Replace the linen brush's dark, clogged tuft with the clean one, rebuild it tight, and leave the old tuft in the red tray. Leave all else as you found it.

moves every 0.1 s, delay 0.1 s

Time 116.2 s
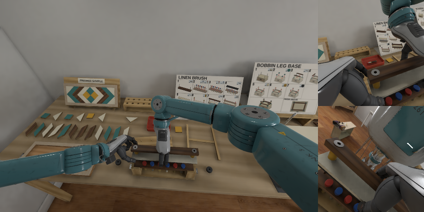C543 R505631315500600500494500400050t516514624i521579626m505580625e557565299 L474630316557582497494500400034t515487624i515422625m506455563e379575265

R500500500 L500502500
R500500498 L500502498
R500501499
R500501501 L500501500
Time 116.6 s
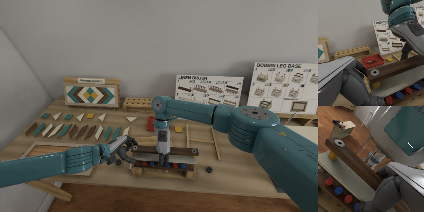C543 R505631314499600500494500400050t516514624i521579626m505580625e557565299 L474631316557582496494500400034t515487624i515422625m506455563e380575265

R500501501 L500502501
R500501501 L500502501
R500501500 L500502500
R500500498 L499501499
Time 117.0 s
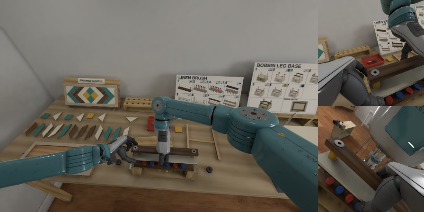C543 R505632315499600500494500400050t516514624i521579626m505580625e556566299 L474631316557582497494500400034t515487624i515422625m506455563e380576265

R500501499 L500501499
L500502500
hold
R500499500
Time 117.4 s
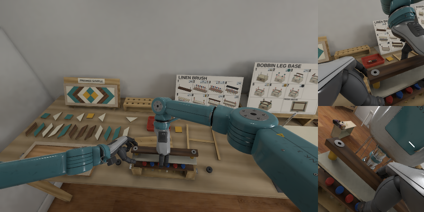C543 R505633315499600500494500400050t516514624i521579626m505580625e556566299 L474632316557582497494500400034t515487624i515422625m506455563e380576265

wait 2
R500502500 L500502500
R500504500 L500504500
R500505500 L500505500
R500504500 L500505500
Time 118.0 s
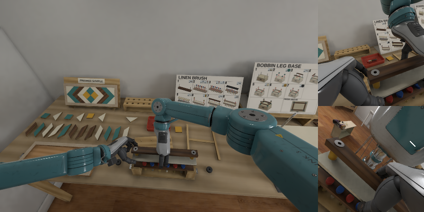C543 R505634315499600500494500400050t516514624i521579626m505580625e556567299 L474633316557582496494500400034t515487624i515422625m506455563e380577265

Re498498501
hold
hold
hold
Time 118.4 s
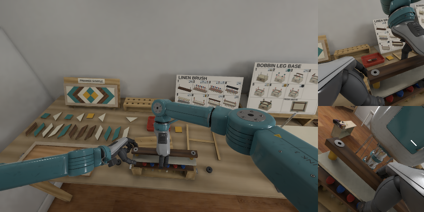C543 R505635315499600500494500400050t516514624i521579626m505580625e555567299 L474634316557582496494500400034t515487624i515422625m506455563e380577265

R500504500 L500505500
R500509500 L500510500e502502502
R500510500 L500511500
R500507500 L500508500
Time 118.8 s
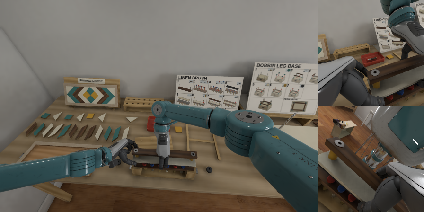C543 R505638315499600500494500400050t516514624i521579626m505580625e555568298 L474637316557582496494500400034t515487624i515422625m506455563e381578265

R500504500
L500501500
hold
hold
R500500500 L500502499
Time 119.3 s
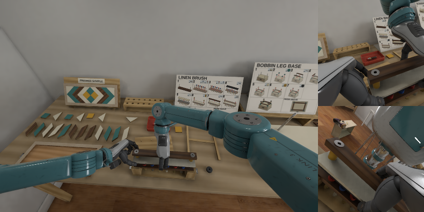C543 R505640315499600500494500400050t516514624i521579626m505580625e554569298 L474639316557582496494500400034t515487624i515422625m506455563e381579265

R500502500 L500504499
R500504500 L500505500
R500504500 L500505500t500483498
hold
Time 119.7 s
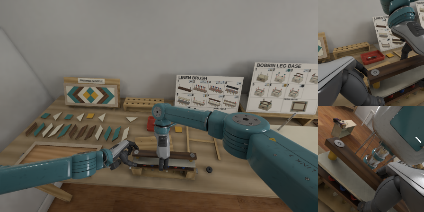C543 R505641315499600500494500400050t516514624i521579626m505580625e553570298 L474640316557582496494500400034t515487624i515422625m506455563e381579265

hold
hold
R500502500 L500503500
R500505500e497509497 L500506500
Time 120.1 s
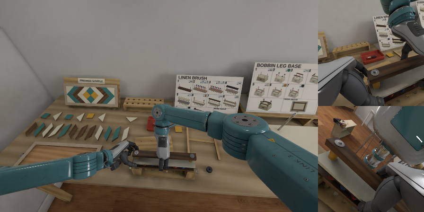C543 R505642315499600500494500400050t516514624i521579626m505580625e553570297 L474641316557582497494500400034t515487624i515422625m506455563e382580265

R500507500 L500507500
R500506500 L500506500
hold
hold
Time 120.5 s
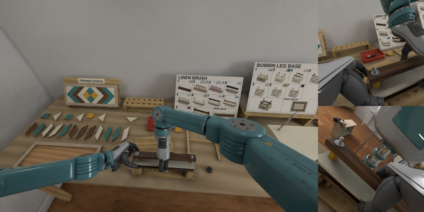C543 R505644315499600500494500400050t516514624i521579626m505580625e552573296 L474643316557582496494500400034t515487624i515422625m506455563e382581264

hold
R500500500t501512498i500493499m500497499 Lt500492499i501509499
Rt499500500i500499500m500499500 Lt501500500i500501500
Rt500499500i500501500m500501500 Lt500501500i500499500
Rt500499500i500501500m500501500 Lt500501500i500498500
R500500500t500499500i500502500m500502500 Lt500502500i500498500
Rt500498500i500503500m500503500 Lt500502500i500498500
Rt500492500i500507500m500507500 Lt500504500i500495500m500501504
Rt500494500i500505500m500505500 Lt500502500i500496500m500502507
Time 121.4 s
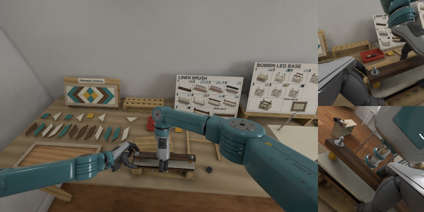C543 R505644315499600500494500400056t515511624i522583626m505583625e552573296 L474643316557582496494500400039t515490624i515419625m506455563e382581264

Rt500497500m500502500 Lm500502507
Lm500500506
R500495500 L496499500m500500505
R500485500 L489497501t500499500
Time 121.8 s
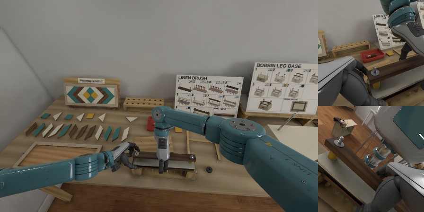C543 R505644315499600500494500400066t515506624i522587626m505587625e552573296 L474643316557582496494500400042t515492624i515415625m506457571e382581264

R500472500 L480495501
R500460500 L472492502
R500458500 L471492502
R501465500 L476494502
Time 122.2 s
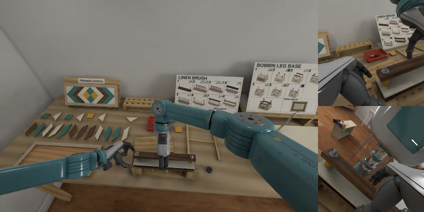C543 R505633315499600500494500400066t515506624i522587626m505587625e556569298 L466641317557582497494500400041t515492624i515415625m506457574e378576261

R500478500 L485496501
R500491500 L493498500
hold
hold
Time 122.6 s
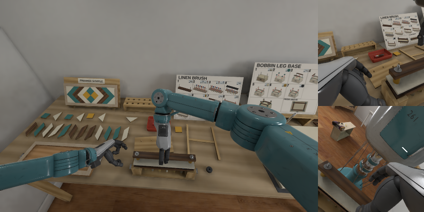C543 R505623315499600500494500400066t515506624i522587626m505587625e559564300 L459639317557582497494500400041t515492624i515415625m506457574e374571259

hold
Lt500501500i501499500m500500501
Lt500505501i502494501m499499512
Lt500512501i504487501m499490532
Lt500517499i505483499m498462546
Lt501514498i504487498m499441536
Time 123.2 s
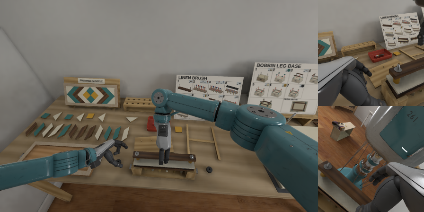C543 R505623315499600500494500400066t515506624i522587626m505587625e559564300 L459639317557582497494500400051t515498625i517407626m505456590e374571259

Lm499457517
Lm500475501
Lm500489499
hold
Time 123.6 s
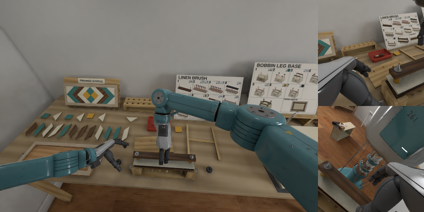C543 R505623315499600500494500400066t515506624i522587626m505587625e559564300 L459639317557582497494500400096t515511623i521396625m504401626e374571259

hold
R502500500t500501500 Lt500498500i500501500m500501500
R512500499t500507500i499495500m500494500 L498500501500500503500t499490501i500506501m500507500
R526500499t500512500i499489500m500488500 L496500501500500506500t499485501i501511500m500512500
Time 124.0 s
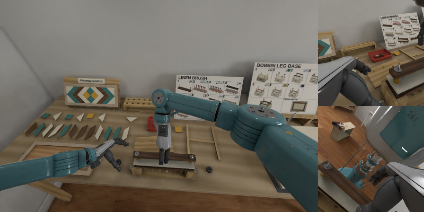C543 R506623315499600500494500400066t515506624i522587626m505587625e559564300 L459639317557582497494500400096t516511623i521397625m504395625e374571259

R544500499i500489500e541498497 L495500502500500509500t500485500m500512500
R557500498t500505500i500497500m500499500e550496494 L493500503501500513500t500487500i500505498m500512500
R563500498t500499500i500498500m499498500e553495490 L491500503501500516500t500487500i500507499m500512500
R564500498t499500500i500497500 L490501504501500519500t500491500i500512500m500512500
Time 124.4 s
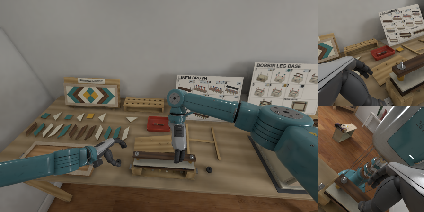C543 R522623314499600500494500400045t516517624i521577626m505577625e576564298 L456640318546589497494500400069t515493624i521408625m504409625e375570261

R565500498t500509499i500491499m500495499 L488503505502500522500t500494500i500513500m500511500
R564503498t500502500i500499500m500499500 L487507504502500523500t500497500i500506500m500505500e510504517
R555516498500500499500 L489512503501500520500t500497500i500505500m500504500
R543532498 L491516504501500516500t500501500i500501500m500501500
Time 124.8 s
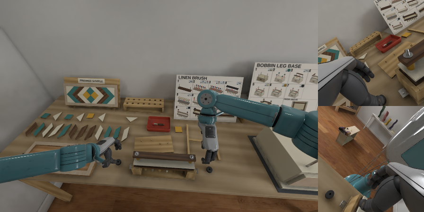C543 R550624313499600500494500400037t515521624i521572625m504574625e597562291 L450642320517599499494500400047t515484624i521422625m504422625e377570266

R524548499e501516493 L494518502500500510500t500495500i500505500m500503500
R509555500e488521499 L497517501500500505500t500500501i500501500m499500500
R501548500e484521502 L499513500t500494500i500504500m500502500
R499535500 L500509500t500501500i500499500m500500501
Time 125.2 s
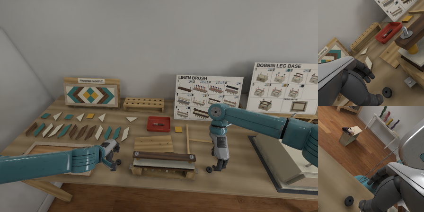C543 R562642313500600500494500400041t515519624i521575626m504575625e599569287 L446649321501600500494500400041t515481625i521425625m504425625e381574270

R499518500 Li500499500m501500500
L500501500t500502500m500499500
L500500500
hold
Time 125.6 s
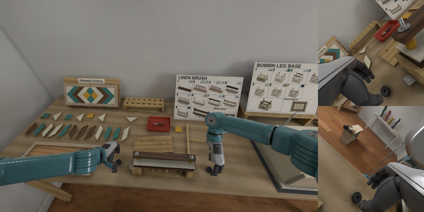C543 R562651313500600500494500400041t515519624i521575626m504575625e596573287 L446651321500600500494500400042t515482625i521425625m504425625e382575270

R500501500 L501502500
R501510500 L501511500
R501520500 L502520501
R501525499 L501524501
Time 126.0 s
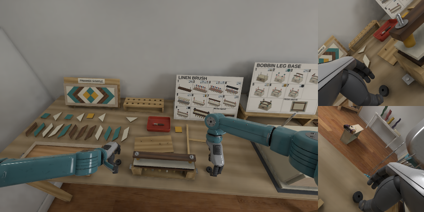C543 R562654313500600500494500400041t515519624i521575626m504575625e595574287 L447654321500600500494500400042t515482625i521425625m504424625e383577270

R501524499 L501523500
R500519500 L500518500
R500513500 L500513500
R500507500 L500507500
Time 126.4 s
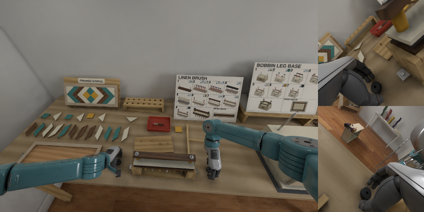C543 R562663313500600500494500400041t515519624i521575626m504575625e590579287 L447663321500600500494500400042t515482625i521425625m504424625e386581269

R500502500
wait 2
Rt500502500i500496500m500497500 Lt500496500i500502500m500503500
Rt500508500i500491500m500491500 Lt500491500i500508500m500509500
Rt500512500i500488500m500488500 Lt500487500i500512500m500512500
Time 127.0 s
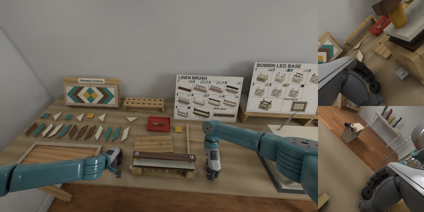C543 R562664313500600500494500400040t515519624i521574626m504574625e589580286 L447664321500600500494500400041t515481625i521425625m504425625e386582269

Rt500511500i500494500m500495500 Lt500495500i500506500m500505500
Rt500504500i500495500m500495500 Lt500494498i500503499m500502499
Rt500502499i500495499m500499500 Lt501489497i500506498m500503499
Rt501509497i500490497m500497499 Lt502482495i499511497m500505498
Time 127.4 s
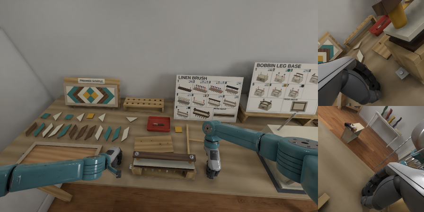C543 R562664313500600500494500400022t515528625i521566626m504565626e590580286 L447664321500600500494500400023t515472624i521433625m504434625e386582269

Rt502517495i499487496m500496498 Lt502484495m500505498
Rt502518495i499487496m500496498 Lt502484495i499513497m500506498
Rt503518494i499486495m500495498
Ri499485495 Li500513496
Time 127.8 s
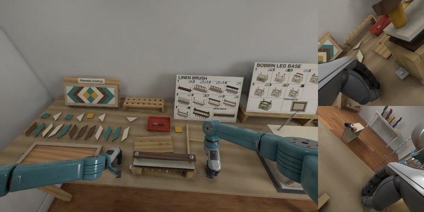C543 R562664313500600500494500400019t514529624i521564626m504562625e590580286 L447664321500600500494500400020t515469624i521433625m504435625e386582269

Rt503518495
hold
hold
hold
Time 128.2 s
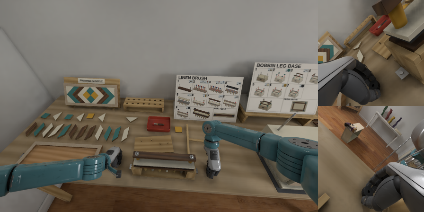C543 R562664313500600500494500400019t515528624i521564626m504562624e589580286 L447664321500600500494500400020t515470624i521434625m504436625e386582269

R500488500500499500500 L500488500500499500500
R500474500500498500500 L500474500500498500500
R500458500500495500500e518477503 L500457500500494500500e491482504
R500446500499491500500e518471505 L500445500500490500500e491480506
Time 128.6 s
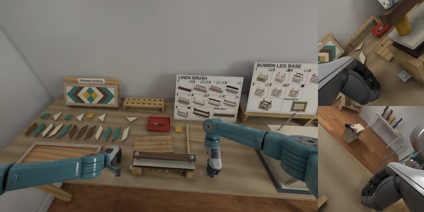C543 R562659313500600500495500400019t515529624i521564626m504562624e592577286 L447659321500600500495500400020t515470624i521434625m504436625e385580269

R500439500499488500500e516469505 L500438500500487500500e494481507
R498439500499486500500e512470504 L502437499500484500500e500485511
R489442500500484500500e501468510 L513442498500483500500e513494522
R476449500499484500500e488464517 L527451495499483501500e529504534
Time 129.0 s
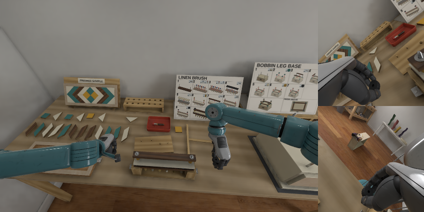C543 R562635313500600500511500401019t515529624i521564626m504562624e599565288 L447634321501600501514501401020t515470624i521434625m504436625e382572272

R459468500499486500500e471472522 L544469493499485501500e549517541
R448487500499488500500e459489522 L554487491500487500500e562524540
R452499500499491500500e460501517 L551499491500490500500e559522530
R463503500500494500500 L539503493500493500500e545506524
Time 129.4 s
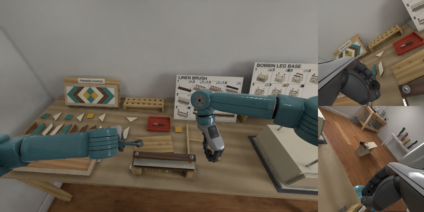C543 R546620313500600500532500405019t515529624i521564626m504562624e589554296 L464620318501600500535500406020t515470624i521434625m504436625e400578287

R477507500500497500500 L525507495e528498515
R487510499500498500500 L513509497500499500500e515500506
R494507499 L506506499500499500500
hold
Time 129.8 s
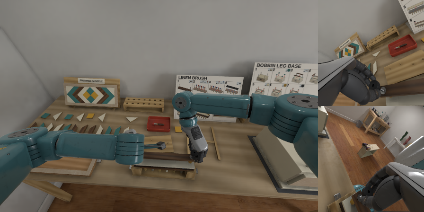C543 R535623312501600500538499408019t515529624i521564626m504562624e578556299 L475623316500600501541500409020t515470624i521434625m504436625e413580294

hold
hold
R501501501 L500502500
R502503502 L500504499
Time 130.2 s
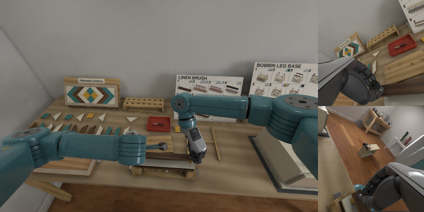C543 R535623312500600500538500408019t515529624i521564626m504562624e578556299 L476623316500600501542500409020t515470624i521434625m504436625e414580294

R502504501 L500504499
R500504500 L500504500
R500504500 L500504500
R500503500 L500504500
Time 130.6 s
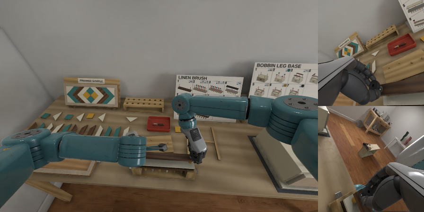C543 R535625313500600500538500408019t515529624i521564626m504562624e578557299 L476625316500600500542500409020t515470624i521434625m504436625e414581294

R500502500
hold
hold
hold
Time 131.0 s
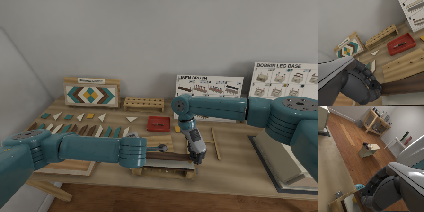C543 R535626313500600500538500408019t515529624i521564626m504562624e578558299 L476626316500600500542500409020t515470624i521434625m504436625e414581293

R500502500 L500502500
R500504500 L500504500
R500505500 L499505500
R500504500500502500500 L500504500500502500500
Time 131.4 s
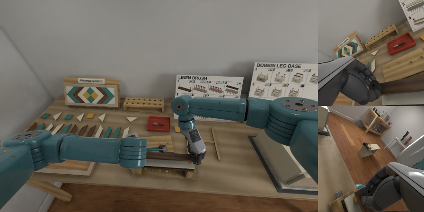C543 R535627313500600500538500408019t515529624i521564626m504562624e578558299 L476627316500600500542500409020t515470624i521434625m504436625e414582293

R500503500500512500500t504518494m501497499 L500502500500512500500
R501501500500524500500 L500501501500524500500
R501500500500539500500 L500501501500539500500e464476494
R501501500501552500500e535504487 L500501501499552501500t500483495
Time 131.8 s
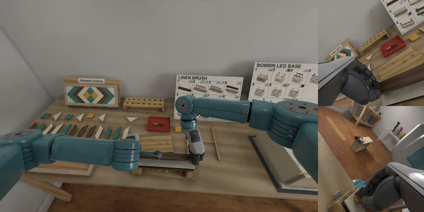C543 R535628313500600500515500401019t515528624i521564626m504562625e580560298 L476628316500600500518500402019t516470624i521435625m504437624e409580292

R501500500500558500500 L500501500499558501500
R501500500500558501500e545503477 L500501500499559500500
R501500500500554501500 L500501500499555499500
R501500500500550501500 L500502499499550499500
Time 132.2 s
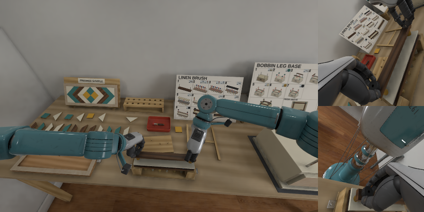C543 R535628313501600500438501422019t515528624i521564626m504562625e596562291 L476628316499600500440499420019t515470624i521435625m504437624e392566287

R501500500500545501500e533497476 L500502499500544499500e497468507
R501500500500538501500 L500501500500537499500
R501500499500533500500 L500501500499533500500
R501500499500531500500 L500501500499531501500
